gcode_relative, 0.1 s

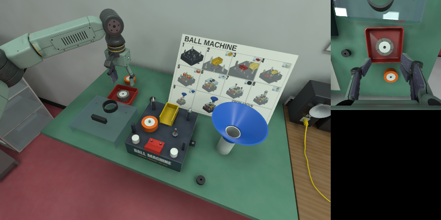R 737 -280 83, 0 0 -100, 37 93 0, 74. Base. Camera 131 -409 556, 66 -7 -75, -8 -100 3

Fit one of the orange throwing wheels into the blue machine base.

G91 G1 X20.5 Y-4.3 Z-1.4 A0.2 B0.2 C-0.7 S73.9
